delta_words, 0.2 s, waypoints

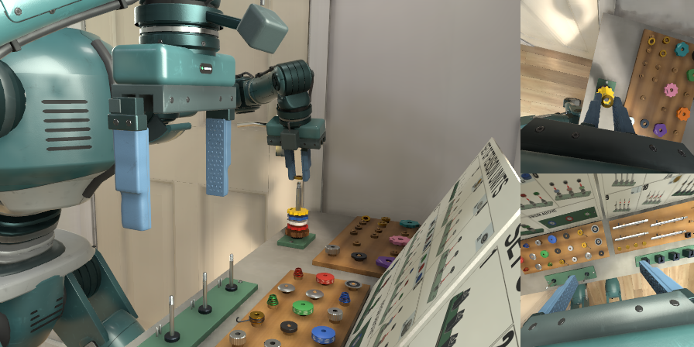R -65 91 370, 0 100 0, -41 0 -91, 110. L 85 175 921, 12 95 30, 91 1 -41, 21. Base. Camera 326, 0 19 98, 100 -2 0

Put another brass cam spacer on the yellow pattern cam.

R right 0 L down 1 tipaway 0 close 12 B500500500
